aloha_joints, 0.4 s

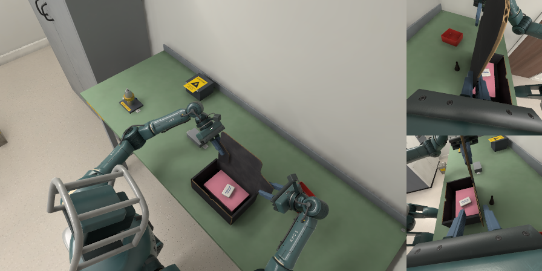R joints 74 36 -32 65 -73 101 -56, 557 -201 180, 1 82 -57, 100 -1 0, 40. L joints 82 26 -54 69 -68 80 -48, 565 32 175, -1 -82 -57, -100 1 0, 8. Torso joints 279. Base. Camera 50 -397 1136, 42 45 -79, 73 -68 0
[1.427, 0.446, -0.942, 1.201, -1.179, 1.397, -0.835, 0.07, 1.289, 0.624, -0.560, 1.141, -1.271, 1.767, -0.975, 0.36, 0.279, 0.000, 0.000, 0.000]

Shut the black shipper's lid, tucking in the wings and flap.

[1.427, 0.446, -0.942, 1.202, -1.180, 1.396, -0.834, 0.06, 1.151, 0.761, -0.505, 1.475, -1.276, 1.597, -0.716, 0.36, 0.279, 0.000, 0.000, 0.000]
